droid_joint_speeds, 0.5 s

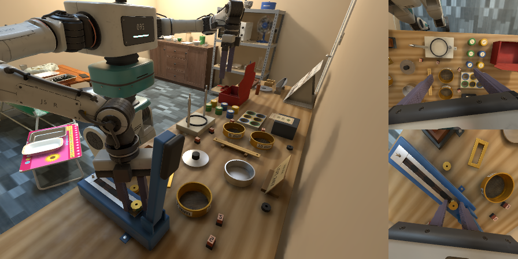R joints 81 79 -100 102 82 -69 90, 413 -446 83, 7 -1 -100, 90 43 5, 37. L joints 93 46 -77 101 95 -105 56, 458 224 288, 0 0 -100, 0 100 0, 128. Torso joints 407. Base. Camera 658 -700 524, -30 80 -52, 92 38 5

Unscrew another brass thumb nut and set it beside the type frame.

[-0.13, 0.01, 0.15, 0.00, -0.01, -0.01, 2.07, 0.71, 0.00, 0.00, 0.00, 0.00, 0.00, 0.00, 0.00, 0.00, 0.000, 0.000, 0.000, 0.000]
